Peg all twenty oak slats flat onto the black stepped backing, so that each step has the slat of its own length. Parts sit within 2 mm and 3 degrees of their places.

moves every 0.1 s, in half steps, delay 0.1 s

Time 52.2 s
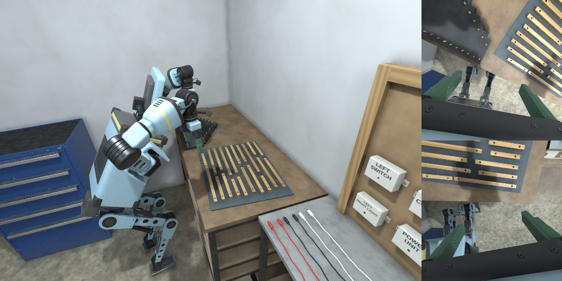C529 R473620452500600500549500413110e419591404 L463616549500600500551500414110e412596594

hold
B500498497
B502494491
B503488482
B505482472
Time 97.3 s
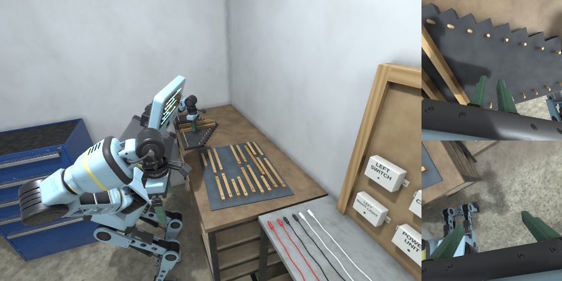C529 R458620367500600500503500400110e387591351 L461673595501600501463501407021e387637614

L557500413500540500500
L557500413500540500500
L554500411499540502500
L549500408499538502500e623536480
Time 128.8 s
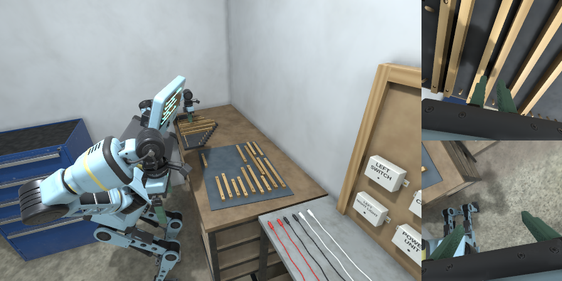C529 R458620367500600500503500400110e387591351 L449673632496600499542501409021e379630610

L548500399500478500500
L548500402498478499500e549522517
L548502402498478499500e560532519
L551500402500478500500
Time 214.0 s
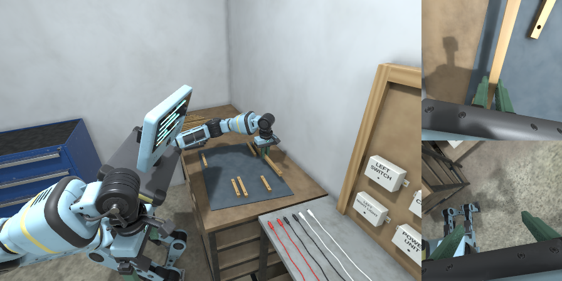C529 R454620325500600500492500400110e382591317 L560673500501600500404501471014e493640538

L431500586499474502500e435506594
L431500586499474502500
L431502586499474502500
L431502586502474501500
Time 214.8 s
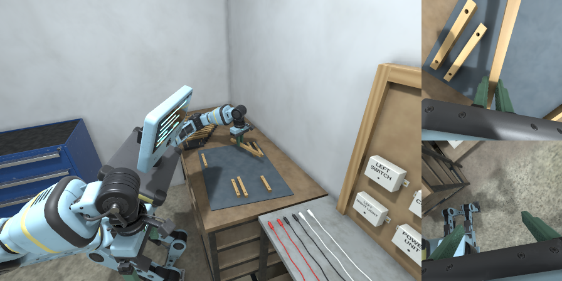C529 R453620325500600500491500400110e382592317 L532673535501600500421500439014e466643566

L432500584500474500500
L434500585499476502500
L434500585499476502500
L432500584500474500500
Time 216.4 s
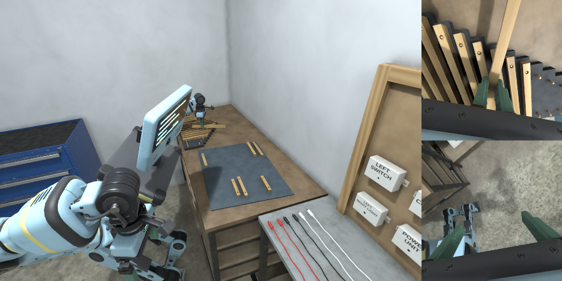C529 R453620325500600500492500400110e381591316 L472674609500600499486499401014e404639578

L434498585502474501500
L432498584501474498500
L431500586501474498500
L433502587502474501500
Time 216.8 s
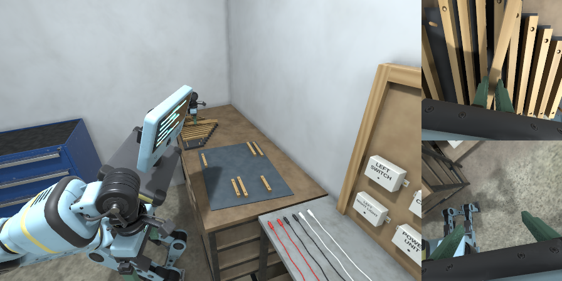C529 R454620325500600500491500400110e382591317 L457673627501600499505499400014e401634576

L441506578502478501500
L450510565502482501500
L467514545502486501500
L480518525500492500500
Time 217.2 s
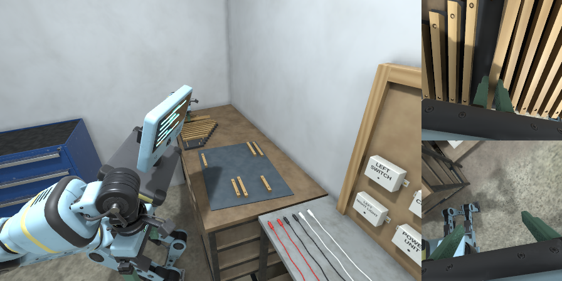C529 R454620325500600500491500400110e382591317 L443674644501600500522500402014e407634577

L492516512
hold
hold
hold
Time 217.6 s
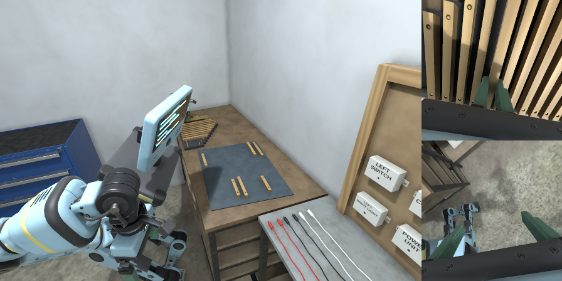C529 R453620325500600500492500400110e382591317 L440677647501600500526500403014e409635578

hold
L498504499502498501500
L499506497
L499504497
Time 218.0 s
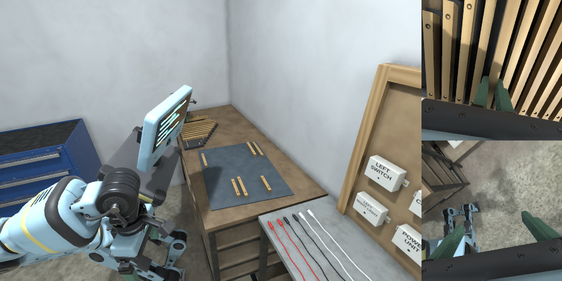C529 R454620325500600500492500400110e382591317 L440678647500600501526501404014e408635578

hold
hold
hold
L499504502
L499508502
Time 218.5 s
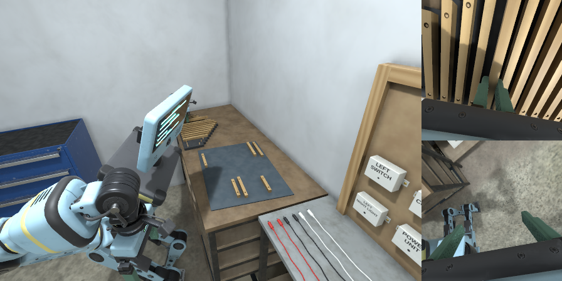C529 R453620325500600500491500400110e382591317 L440678647500600501526501404014e408635578

L499512502
L500516500
L500522500
L500524500
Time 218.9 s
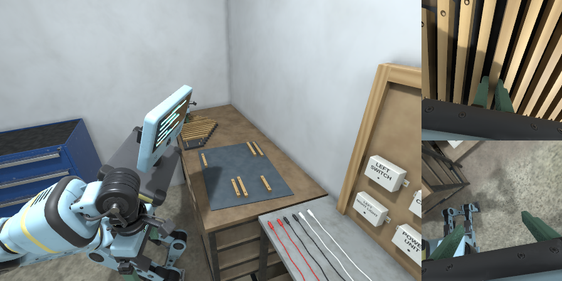C529 R453620325500600500491500400110e382591317 L440682647500600501526501404014e407637578

L500516500
hold
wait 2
L500504500500500500510
L500504500500500500507
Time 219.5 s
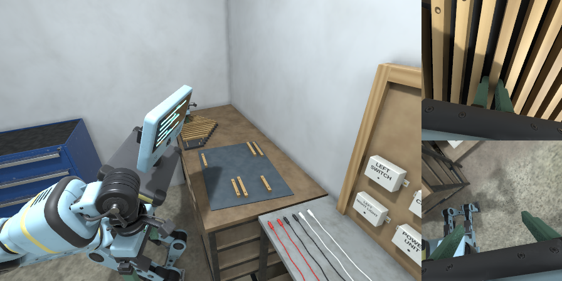C529 R453620325500600500491500400110e382591317 L440684647500600501526501404014e407637578

hold
hold
L502486501
L502458501
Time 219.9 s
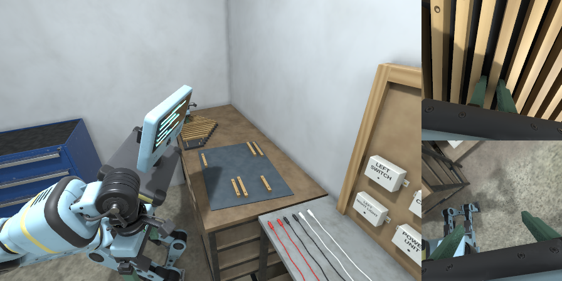C529 R453620325500600500492500400110e382591317 L440684647500600501526501404021e406637578

L507446493500496500500
L523458477500490500500
L543476459500484500500
L563490441500478500500
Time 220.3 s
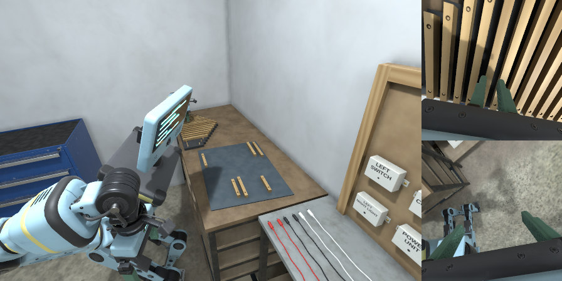C529 R453620325500600500492500400110e382591317 L442675645500600501530501404021e407634577

L575498430500474500500
L578500425500474500500
L578500425498474499500
L577500427498472499500
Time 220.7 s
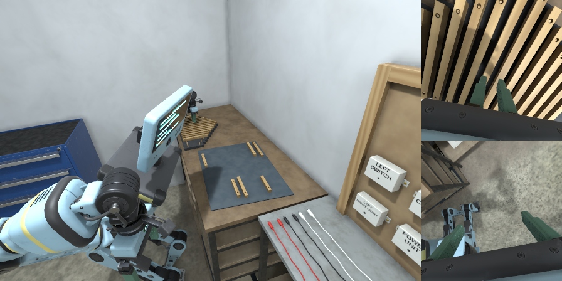C529 R453620325500600500491500400110e382591317 L457673631500600502546502411021e404633577

L579500428498472499500
L579500428498472499500
L577500427500472500500e542516510
L577500427500472500500e549524510
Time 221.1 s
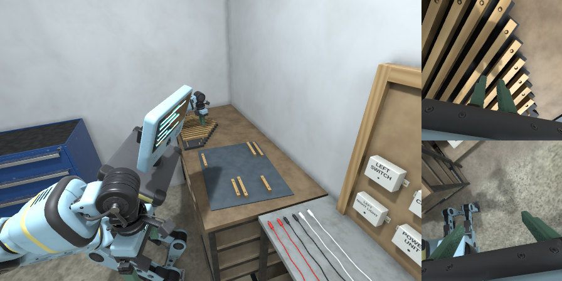C529 R453620325500600500491500400110e382591317 L475674615500600501564501423021e409634578

L577500427498474499500e553524508
L579500428498474499500
L579500428498472499500
L577500427500472500500
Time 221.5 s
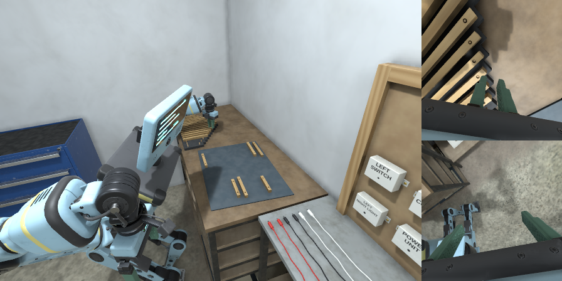C529 R453620325500600500492500400110e381591317 L492673600500600501578501437021e420639579

L577500427500472500500
L579500428500472500500
L578500430498472499500
L577500427498474499500
